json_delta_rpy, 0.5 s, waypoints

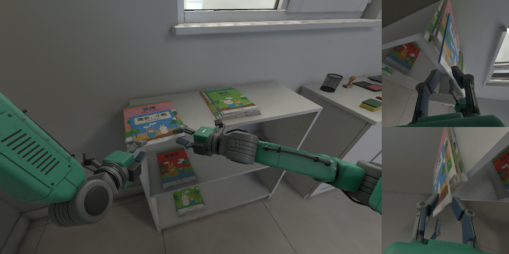R 538 -66 42, 69 68 -26, -18 -18 -97, 29. L 495 53 47, 86 -40 -31, 28 -14 95, 29. Base. Camera 128 -20 399, 77 -17 -61, -21 -98 0

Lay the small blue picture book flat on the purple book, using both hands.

{"right": {"position": {"x": 10.1, "y": 3.9, "z": -0.2}, "rotation": {"roll": 0.0, "pitch": 0.1, "yaw": 0.0}}, "left": {"position": {"x": 34.3, "y": 1.5, "z": -5.8}, "rotation": {"roll": -1.3, "pitch": -2.7, "yaw": -0.4}}, "base": {"forward": 0.1, "left": 0.1, "turn_left": 0.0}}
